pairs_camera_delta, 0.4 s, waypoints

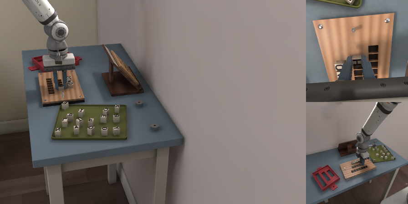R -350 -62 1494, -5 87 49, -95 12 -29, 19. Base. Camera 1596, 5 -87 -49

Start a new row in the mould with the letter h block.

position x=+0 y=+1 z=+1 grip=+15
